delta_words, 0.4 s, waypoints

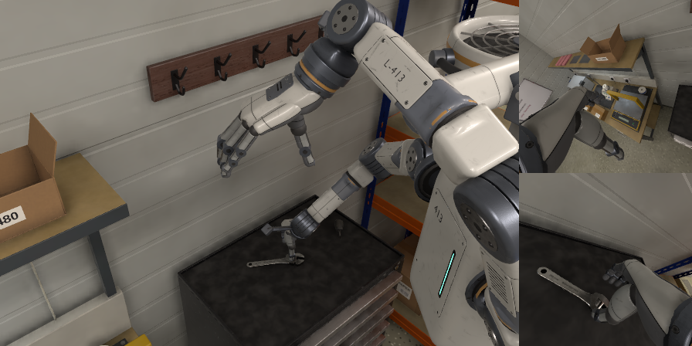R 87 1038 1015, -1 100 0, -16 0 99, 62, tips 15 8 124, 21 85 126, 4 85 125, -12 86 122, -27 87 109. L 11 379 546, 0 100 0, 100 0 2, 96, tips 15 12 123, 21 -106 124, 4 -106 125, -13 -107 122, -28 -104 102. Camera 1086, 0 59 80, 100 0 0

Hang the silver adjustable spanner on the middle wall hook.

R right 16 down 19 near 8 cw 1 open 1t500500500i500500500m500500499r500500500l500501500
